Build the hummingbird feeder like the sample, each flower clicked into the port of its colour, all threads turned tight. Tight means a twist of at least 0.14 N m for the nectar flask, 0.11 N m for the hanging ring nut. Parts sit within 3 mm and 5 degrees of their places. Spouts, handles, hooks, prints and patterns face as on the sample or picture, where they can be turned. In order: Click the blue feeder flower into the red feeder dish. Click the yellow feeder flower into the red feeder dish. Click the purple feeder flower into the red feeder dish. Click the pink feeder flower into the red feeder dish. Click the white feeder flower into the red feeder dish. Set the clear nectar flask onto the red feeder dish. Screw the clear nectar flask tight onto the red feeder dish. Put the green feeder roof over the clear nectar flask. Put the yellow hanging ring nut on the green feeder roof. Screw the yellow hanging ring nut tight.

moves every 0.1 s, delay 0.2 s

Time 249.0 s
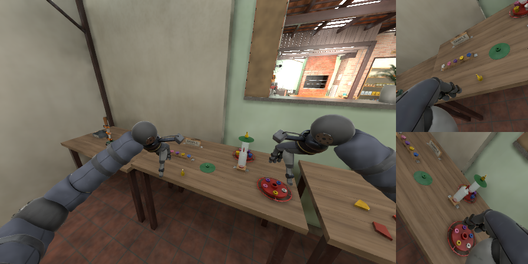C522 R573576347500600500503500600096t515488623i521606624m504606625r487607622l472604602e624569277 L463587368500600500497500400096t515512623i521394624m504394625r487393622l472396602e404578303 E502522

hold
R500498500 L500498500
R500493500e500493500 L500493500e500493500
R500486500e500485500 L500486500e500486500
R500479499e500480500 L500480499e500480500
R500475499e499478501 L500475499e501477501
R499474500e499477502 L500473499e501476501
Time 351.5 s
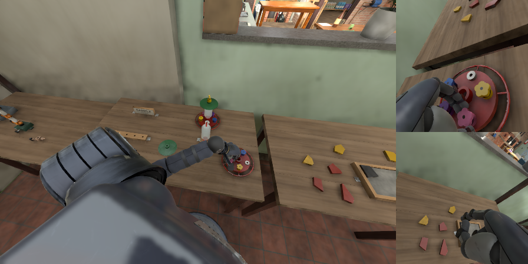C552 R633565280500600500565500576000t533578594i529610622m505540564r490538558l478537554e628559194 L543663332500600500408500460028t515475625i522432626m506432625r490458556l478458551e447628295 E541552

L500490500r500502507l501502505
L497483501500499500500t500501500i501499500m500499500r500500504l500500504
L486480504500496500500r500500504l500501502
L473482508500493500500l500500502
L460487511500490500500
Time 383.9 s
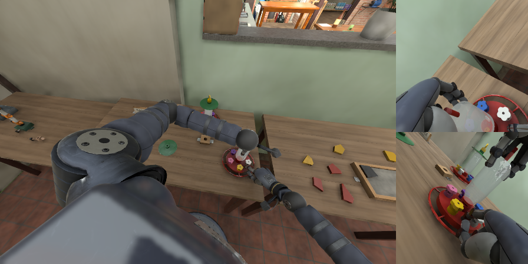C552 R571673312488595528466469589000t533578594i529609621m505540564r490538558l478537554e608604207 L556638334500600500435500424045t516484624i524423625m506423625r490460562l479461556e463584347 E541552

Ri498483505 L500502501500549500500r500499497l500500498e484470510
L500502502499543500500
L500501502499536500500
L500501502499533500500m500510498r500499498l500499498
L500502502499533500500
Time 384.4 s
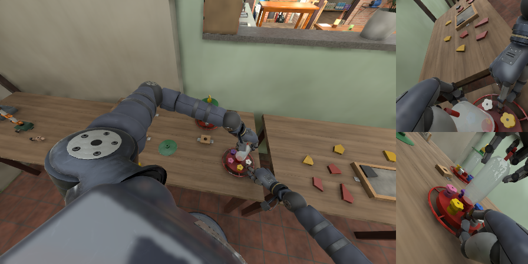C552 R571673311488595528466469589000t533578594i529610622m505540564r490538558l478537554e608604207 L556638334500600501400500500045t515484624i524424626m506423625r490459558l479460553e456570352 E541552

L501501502499533500500
L501501502500534501500t500482497r499498499l500499499
L501501502500537501500e523503499
L501501502499542500500
Ri498482504 L501501502499546500500
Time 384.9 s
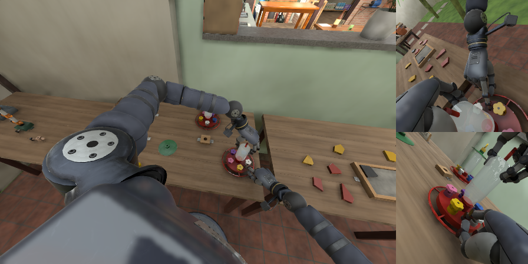C552 R571673311488595528466469589000t533578594i529610621m505540564r490538558l478537554e609604208 L556638335500600501419499558045t515484624i524424626m506424626r490458556l478459551e463569353 E541552

L501501502500549501500e544504492
L501501502500551501500
L501501502500552501500
L501501501500552501500e550495484
L501501501500552501500
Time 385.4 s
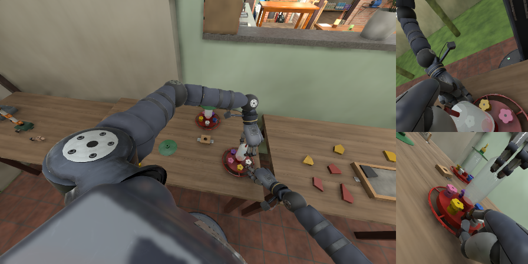C552 R571673312488595528466469589000t533578594i529610621m505540564r490538558l478537554e608604208 L556638335501600500493500600045t515483624i524423626m506423626r490457556l478459551e485572348 E541552

L501501501500552501500t499491499i499505499m500505499
L501501501501552501500t500499500i500499500m500500501e536493482
L501501501501547501500t500501500i500498500m500498500
L501501501501536501500t500502500i500497500m500497500
L501501501500523501500t500504500i500497500m500497499
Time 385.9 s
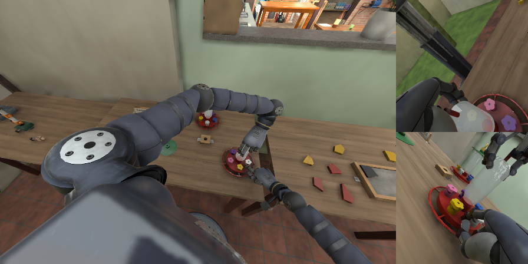C552 R571673311488595528466469589000t533578594i529610621m505540564r490538558l478537554e608604207 L556638335501600499571499571047t515484625i524423625m506423626r490457556l478459551e502569341 E541552

L500501501500510501500t500504500i500497500m500497500
Lr500501502l500501501
Lt500501500m500499500r500502504l500501503
Ri497483505 Lr501503505l501502506
Lt500499500r500501506
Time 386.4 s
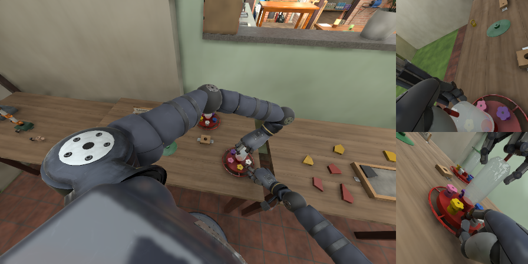C552 R571673311488595528466469589000t533578594i529610621m505540564r490538558l478537554e608604207 L556638335500600500592500540056t515489625i524418626m506418626r490458557l478459551e507568338 E541552

Ll501500502
L501501501500495500500r500499503l500500502
Ri498482505 L502501501500484500500r500500502
L501501501500471500500r500500502e490502506
L500501501500459500500l501500502
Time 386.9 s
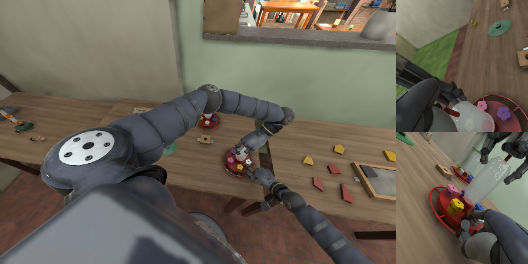C552 R571673311488595528466469589000t533578594i528610621m505540564r490538558l478537554e608604208 L556638334500600500589500545055t515488625i524418626m506418626r490459564l478461557e506568339 E541552

L500500502500451500500
Ri499482505 L500501502499449500500e464506518
L500501502499449500500
Ri499482505 L500500501500449499500
L500500501500448499500e450502516
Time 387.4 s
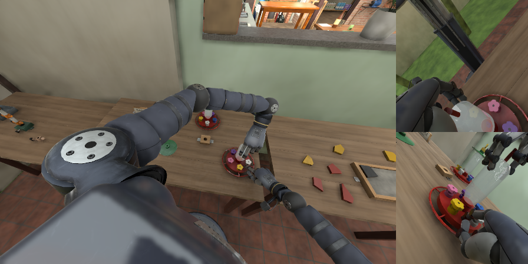C552 R571673311488595528466469589000t533578594i528610621m505540564r490538558l478537554e608604207 L556638334500600500537500593055t515488625i524418626m506418626r490459566l479461559e495571344 E541552

Ri498481505 L500501501500448499500
L500501501500449499500
L500500500499451499500e458493507
L500501500499454499500
L501501500500460500500
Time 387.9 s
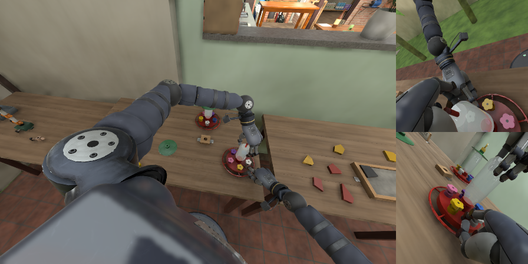C552 R571673311488595528466469589000t533578594i529610621m505540564r490538558l478537554e609604207 L556638335499600501438499578055t515488625i524418626m506418626r490459566l479461559e466570352 E541552

L501500500500465500500
L501500500500467500500e488499500
L501501500499467500500e487512497
L500501501500466500500
L500501501500463500500
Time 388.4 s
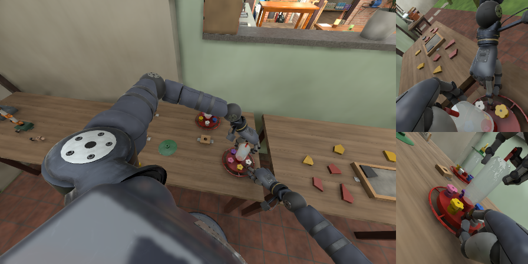C552 R571673311488595528466469589000t533578594i529610621m505540564r490538558l478537554e608604207 L556638334499600501403499526055t515488625i524418626m506418626r490459566l479461559e458567353 E541552

Ri498481504 L502501501500458500500
L502501501500454500500
L502500502501451500500
L502500502501449500500e533525489
L502501501500448500500
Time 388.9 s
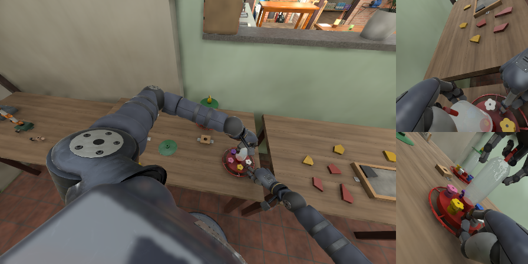C552 R571673312488595528466469589000t533578594i529609621m505540564r490538558l478537554e608604207 L556638334500600499411499455055t515488625i524418626m506418626r490459566l479461559e458578350 E541552

L502501501500450501500t500495500i499505500m500506500
L501502500500460501500e536516485
Ri498482505 L501501500501472501500t500495500i500505500m500506500
L500501501500485502500t499500500i500501500m500501500
L500501501500497501500t500493499i500503499m500504498l500500499
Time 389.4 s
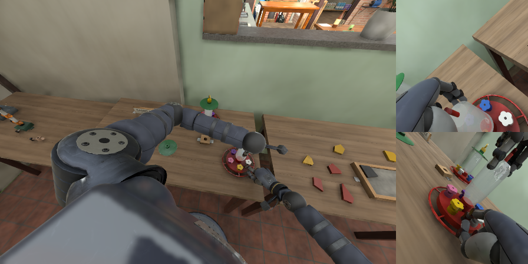C552 R571673312488595528466469589000t533578594i529609621m505540564r490538558l478537554e608604208 L556638334501600500483500402048t515485625i524422626m506422626r490459566l479461559e478591342 E541552

Ri497482505 L500501501500511501500t501486498i499506499m500507498r500500497l500500497
L500501501500524501500t502482497i499508499m500509498
Ri498482505 L500501501500537500500m500509498r500500497l501499497e470483515
L500501501500547500500t501482497i499509499m500510498r500500497l501499498
L500501501499551500500l501499498
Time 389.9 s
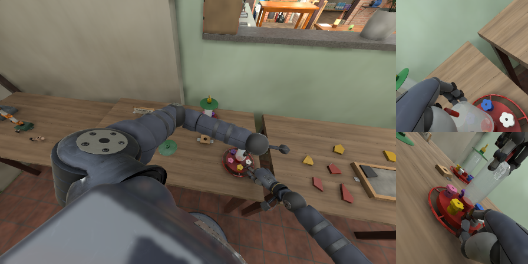C552 R571673311488595528466469589000t533578594i528610621m505540564r490538558l478537554e608604208 L556638334500600500467500406046t516483624i524423625m506423625r490459563l479461557e472587345 E541552

L500501501499551500500t500483497r500500497l500500498e464475512
L500501501499551500500
Ri498483504 L500502501499549500500r500499497l500500498e485469510
L500501501499543500500
L500501502499536500500
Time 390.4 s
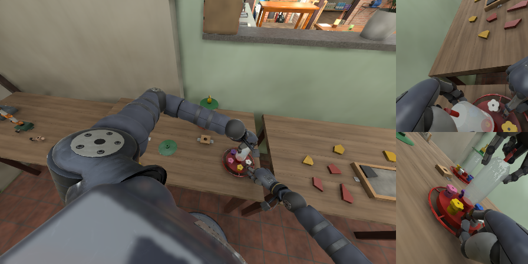C552 R571673311488595528466469589000t533578594i529610622m505540564r490538558l478537554e609604207 L556638334499600501408499461045t516483624i523423625m506423625r490459559l479460554e458577350 E541552

L501501502499532500500t500483497r500499498l500499499
L501501502499532500500
L501501502499532500500
L501501502499532500500e514500500
L501501502500536500500
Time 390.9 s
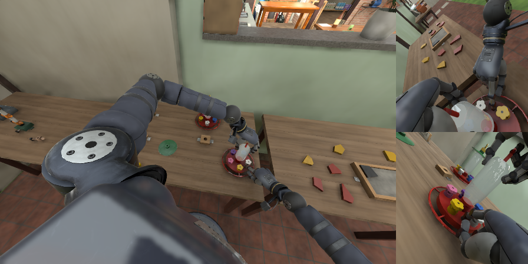C552 R571673311488595528466469589000t533578594i529610621m505540564r490538558l478537554e608604208 L556638334499600501404499528045t516483624i523423625m506423625r490458556l478459552e459567353 E541552

L501501502500542500500
L501501502500547500500
L502501501500550500500e544505492
Ri499483505 L502501501500551500500
L502501501500552501500
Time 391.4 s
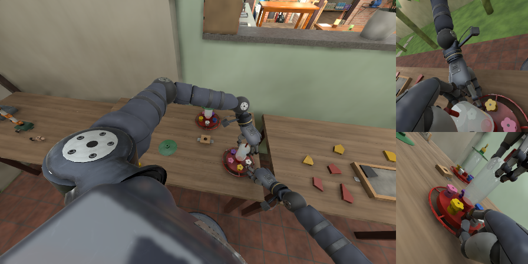C552 R571673311488595528466469589000t533578594i528610621m505540564r490538558l478537554e609604207 L556638334500600500446500584045t516483624i523423625m506423626r490458556l478459551e470570352 E541552

L501501501500552501500e550496484
L501501501500552501500
Ri498483504 L501501501501552500500t499490499i500505500m500505499
L501501500501552500500t500499500i500501500m500501500e535493482
L501501500501547501500t500501500i500498500m500499500
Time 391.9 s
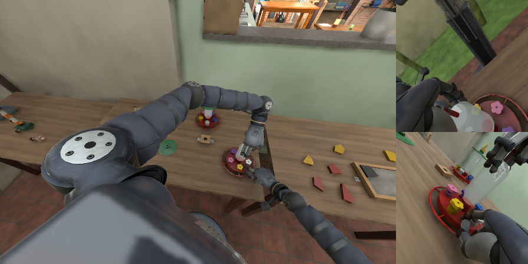C552 R571673311488595528466469589000t533578594i529610621m505540564r490538558l478537554e608604207 L556638335501600499546500589045t516484624i523423625m506423626r490458556l478459551e499569343 E541552

L501501501501537501500t500502500i500497500m500497500
L501502501501525501500t499503500i500496500m500496500
L501501501501512501500m500496500
Lr500501502l500500502
L500501502500500500500r500501504
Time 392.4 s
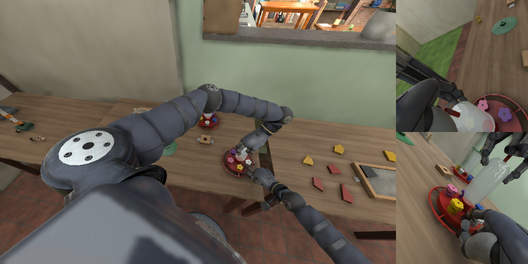C552 R571673311488595528466469589000t533578594i529610621m505540564r490538558l478537554e608604208 L556639334500600500591500541053t516488625i524420626m506419626r490458556l478459551e508567338 E541552

Lt499500500l501502505
L501501502500495500500r500501506l500501503
L501501501500485500500l500500503
L501501501500473500500r500501505l500500502e490502506
L500501501500460500500r500500502
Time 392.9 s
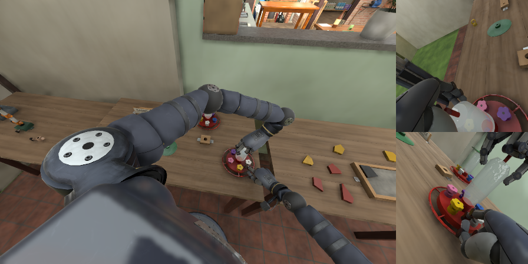C552 R571673311488595528466469589000t533578594i529610621m505540564r490538558l478537554e608604208 L556639334500600500591500542055t515489625i524419626m506418626r490459561l478460556e507567338 E541552

L500501502500452500500r500500501l500500501
Ri498483505 L500501502500449500500l500500501e464505518
L500500501500448499500
L500500501499448499500r500500501l501501502
Ri498483505 L500501501499448499500l501501501e451502516
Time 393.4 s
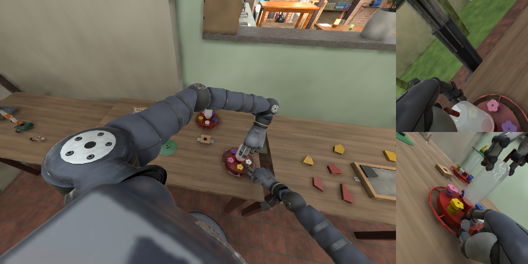C552 R571673311488595528466469589000t533578594i529610621m505540564r490538558l478537554e608604207 L556638334500600501530499596055t515488625i524419626m506418626r490460565l478460558e491570346 E541552

L500501501500449500500
L500501501500449500500
L500501501500450499500e457491508
L501500500500454499500e467482507
L501500500500461499500
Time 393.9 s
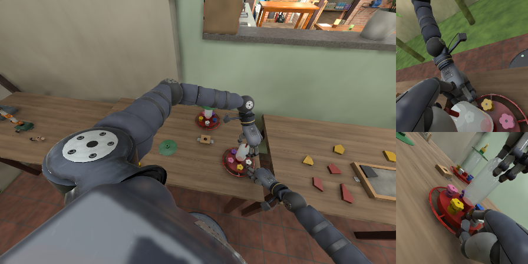C552 R571673311488595528466469589000t533578594i529610621m505540564r490538558l478537554e608604207 L556639335499600501439499579055t515488625i524419626m506418626r490460566l479461559e467569352 E541552

L501501500500467499500e487481504
L501501500499469500500e491489502
L500501500499469500500e489509498
L500501500500469500500e488524495
L500501502500468500500
